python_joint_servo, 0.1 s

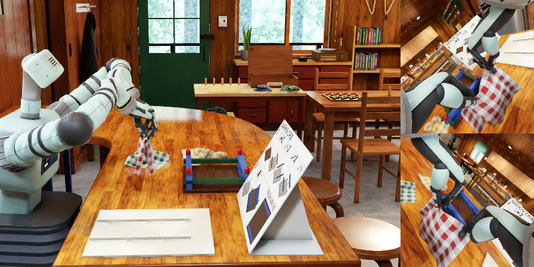R joints 108 62 -62 119 111 -89 95, 459 -41 1200, -1 17 -99, 93 36 5, 0, tips 9 45 100, 17 31 101, 3 53 104. L joints 127 65 -83 122 111 -79 103, 449 41 1201, 1 -16 -99, -97 23 -5, 0, tips 13 -34 105, 19 -45 106, 4 -47 103. Torso joints 259. Base. Camera 695 -1695 1626, -3 97 -24, 100 3 0
right.servo_j([1.887, 1.081, -1.077, 2.078, 1.946, -1.555, 1.663])
right.gripper.move(0.000)
right.move_thumb(0.009, 0.045, 0.100)
right.move_index(0.017, 0.031, 0.101)
right.move_middle(0.003, 0.053, 0.104)
left.servo_j([2.214, 1.128, -1.442, 2.126, 1.940, -1.380, 1.796])
left.gripper.move(0.000)
left.move_thumb(0.013, -0.034, 0.105)
left.move_index(0.019, -0.045, 0.106)
left.move_middle(0.004, -0.047, 0.103)
torso.move(0.259)
base.move(0.000, 0.000, 0.000)

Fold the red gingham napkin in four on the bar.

right.servo_j([1.865, 1.047, -1.095, 2.051, 1.877, -1.544, 1.670])
right.move_thumb(0.015, 0.061, 0.091)
right.move_index(0.014, 0.021, 0.094)
right.move_middle(0.004, 0.047, 0.102)
left.servo_j([2.160, 1.139, -1.438, 2.115, 1.873, -1.343, 1.746])
left.move_thumb(0.016, -0.064, 0.090)
left.move_index(0.015, -0.021, 0.094)
left.move_middle(0.003, -0.044, 0.101)
